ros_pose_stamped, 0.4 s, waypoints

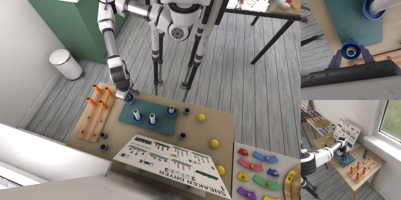R 528 -238 102, 0 0 -100, 99 -17 0, 56. Base. Camera 853 -4 815, -41 -13 -90, -19 98 -6
pose: {position: {x: 0.5282, y: -0.2383, z: 0.1025}, orientation: {x: -0.766, y: -0.643, z: -0.001, w: 0.001}}
gripper: {position: 0.0556}
base: {forward: 0.0000, left: 0.0000, turn_left: 0.000}

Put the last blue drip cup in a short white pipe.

pose: {position: {x: 0.5281, y: -0.2387, z: 0.0653}, orientation: {x: -0.766, y: -0.643, z: -0.001, w: 0.000}}
gripper: {position: 0.0426}
base: {forward: 0.0001, left: 0.0000, turn_left: 0.000}
